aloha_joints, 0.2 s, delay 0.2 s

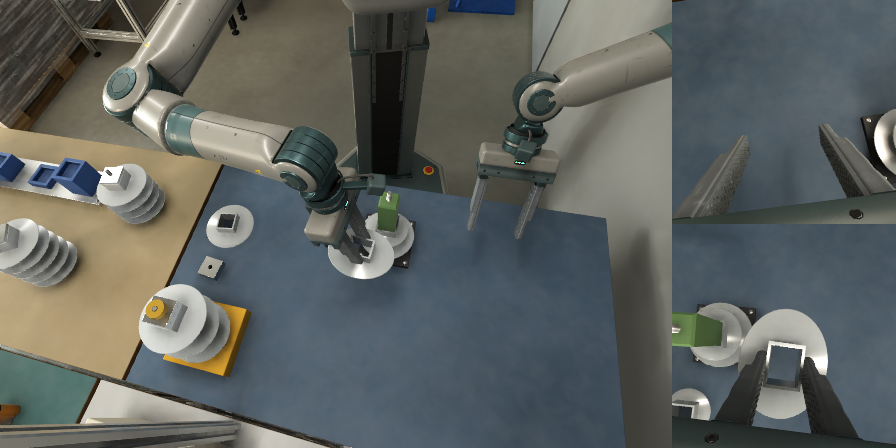R joints 70 36 -75 103 76 -82 -6, 619 -117 224, 9 24 -97, 94 -34 1, 39. L joints 92 40 -122 127 -142 62 -88, 572 158 180, 48 -13 -87, -26 -97 0, 80. Torso joints 848. Camera 909 -105 875, -47 -8 -88, 2 100 -10
[1.605, 0.697, -2.129, 2.221, -2.485, 1.077, -1.539, 0.62, 1.222, 0.633, -1.306, 1.805, 1.329, -1.423, -0.108, 0.31, 0.848]

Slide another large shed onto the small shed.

[1.605, 0.697, -2.129, 2.221, -2.485, 1.077, -1.539, 0.62, 1.278, 0.596, -1.279, 2.074, 1.377, -1.531, 0.143, 0.23, 0.848]
